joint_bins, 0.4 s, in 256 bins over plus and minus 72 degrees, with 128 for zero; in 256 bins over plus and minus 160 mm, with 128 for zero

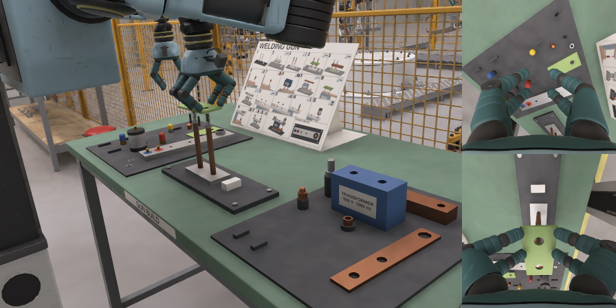R joints 73 21 -84 118 -104 97 95, 331 -3 171, 0 1 -100, -100 1 0, 37, tips 19 -27 112, 19 27 112, -19 27 113, -19 -27 112. L joints 86 75 -94 94 -92 82 -12, 464 427 165, 0 0 -100, 86 -50 0, 27, tips 19 22 131, 19 -22 131, -19 -22 131, -19 22 131. Torso joints 803. Base. Camera -129 -778 381, 52 79 -33, 81 -58 -9

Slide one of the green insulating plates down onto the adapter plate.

126 129 125 127 124 125 127 51 128 128 128 128 128 128 128 128 128 128 128 128 128 128 128 128 128 128 128 63 128 128 128 128 128 128 128 128 128 128 128 128 128 128 128 128
